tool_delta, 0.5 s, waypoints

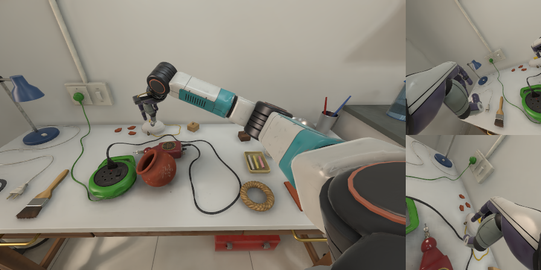R -215 315 551, -7 99 7, -71 -10 69, 18, tips 15 20 122, 15 71 123, 6 36 87, -8 31 78, -19 32 71. L -366 119 198, -21 91 37, 53 42 -74, 9, tips 17 -28 104, 18 -68 105, 6 -36 87, -8 -31 78, -18 -32 70. Camera 1202, 0 58 82, 100 0 0

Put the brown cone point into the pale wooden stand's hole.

R502557528501472444491t501506500i500498500m500500499r499500500l501500500 L500500500500500500501t500500500i500500500m500500500r500500499l500500500
